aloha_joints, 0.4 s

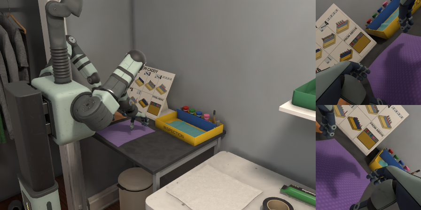R joints 124 -13 47 111 45 22 29, 452 54 56, 2 11 -99, 100 5 3, 66, tips 13 1 105, 17 78 106, 3 81 105, -10 81 102. L joints 134 38 14 132 15 34 -24, 445 221 54, 3 -12 -99, -100 0 -3, 65, tips 12 0 104, 18 -78 105, 3 -78 105, -11 -79 102. Torso joints 734. Base. Camera -388 -1096 757, 60 70 -38, 76 -65 0
[2.344, 0.668, 0.243, 2.310, 0.268, 0.592, -0.414, 0.81, 0.012, 0.000, 0.104, 0.018, -0.078, 0.105, 0.003, -0.078, 0.105, -0.011, -0.079, 0.102, 2.160, -0.230, 0.824, 1.936, 0.783, 0.380, 0.501, 0.82, 0.013, 0.001, 0.105, 0.017, 0.078, 0.106, 0.003, 0.081, 0.105, -0.010, 0.081, 0.102, 0.734, 0.000, 0.000, 0.000]

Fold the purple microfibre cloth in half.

[2.248, 0.682, 0.233, 2.347, 0.222, 0.708, -0.452, 0.81, 0.012, 0.000, 0.104, 0.018, -0.078, 0.105, 0.003, -0.078, 0.105, -0.011, -0.079, 0.102, 2.033, -0.235, 0.883, 1.951, 0.918, 0.484, 0.547, 0.81, 0.013, 0.000, 0.104, 0.017, 0.079, 0.106, 0.003, 0.079, 0.105, -0.010, 0.079, 0.102, 0.735, 0.000, 0.000, 0.000]
